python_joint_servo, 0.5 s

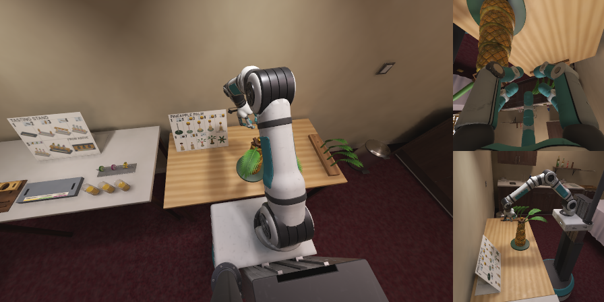R joints -5 42 86 -31 71 105, 621 -71 1126, -19 -50 -84, 14 -86 48, 38, tips 0 -27 147, 26 -8 147, 15 21 147, -16 22 146, -26 -9 146. Torso joints 852. Base. Camera 13 177 1786, 55 -8 -83, -14 -99 0
arm.servo_j([-0.088, 0.731, 1.497, -0.536, 1.233, 1.834])
arm.gripper.move(0.038)
arm.move_thumb(0.000, -0.027, 0.147)
arm.move_index(0.026, -0.008, 0.147)
arm.move_middle(0.015, 0.021, 0.147)
arm.move_ring(-0.016, 0.022, 0.146)
arm.move_little(-0.026, -0.009, 0.146)
torso.move(0.852)
base.move(0.000, 0.000, 0.000)

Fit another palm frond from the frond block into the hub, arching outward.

arm.servo_j([0.076, 0.909, 1.289, -0.457, 1.160, 1.693])
arm.move_index(0.026, -0.008, 0.146)
arm.move_middle(0.016, 0.022, 0.146)
arm.move_ring(-0.015, 0.021, 0.146)
arm.move_little(-0.026, -0.009, 0.147)
